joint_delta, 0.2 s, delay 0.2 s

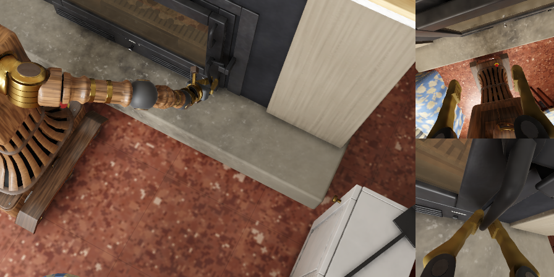R joints 62 55 49 57 -53 29 -20, 519 -585 357, 82 -20 -54, -8 -97 25, 6. L joints 120 11 80 87 119 88 -107, 431 -5 785, 0 0 -100, 0 -100 0, 100. Torso joints 74. Camera -332 -918 2137, 33 13 -93, 46 -89 5

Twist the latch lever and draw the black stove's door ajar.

R504482464489672596229494 L500500500501500500500500
